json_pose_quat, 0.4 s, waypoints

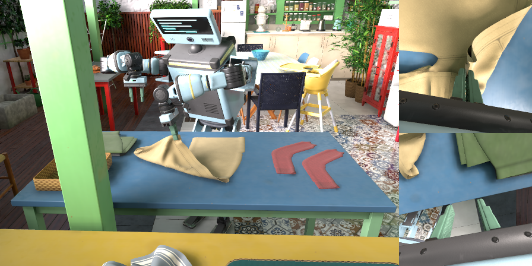R 383 -209 215, 1 1 -100, 47 -88 0, 44. L 521 139 121, -7 24 -97, 96 27 0, 3. Base. Camera 1543 896 663, -79 -49 -38, -52 85 -2
{"right": {"position": [0.383, -0.209, 0.215], "rotation": [0.002, -0.970, -0.245, -0.005], "gripper": 0.044}, "left": {"position": [0.521, 0.139, 0.121], "rotation": [0.102, -0.598, -0.791, -0.077], "gripper": 0.003}, "base": [0.000, 0.000, 0.000]}

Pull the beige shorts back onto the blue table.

{"left": {"position": [0.614, 0.127, 0.155], "rotation": [0.099, -0.768, -0.621, -0.121], "gripper": 0.000}}
